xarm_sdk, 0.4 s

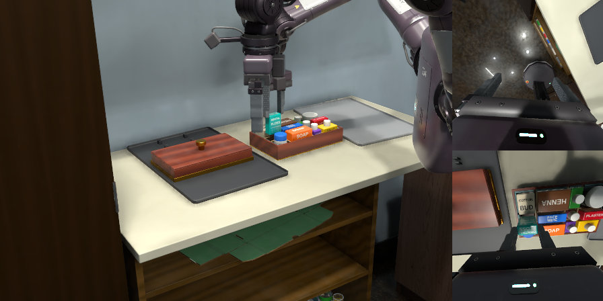R 496 -372 131, -1 1 -100, -75 -66 0, 43. L 463 228 330, 0 0 -100, 0 -100 0, 110. Base. Camera 345 1234 682, 17 -91 -39, -99 -17 -4
right.set_servo_cartesian([496.1, -372.1, 131.2, 179.9, 1.0, -48.7])
right.set_gripper_position(335)
left.set_servo_cartesian([463.2, 228.1, 330.4, -180.0, 0.1, 0.0])
left.set_gripper_position(850)
base.move(0.0, 0.0, 0.0)

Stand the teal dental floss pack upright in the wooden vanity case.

right.set_servo_cartesian([495.6, -372.6, 88.8, 180.0, 1.1, -48.7])
right.set_gripper_position(314)
left.set_servo_cartesian([463.9, 227.6, 330.2, -179.9, 0.1, 0.0])
base.move(0.1, 0.0, 0.0)
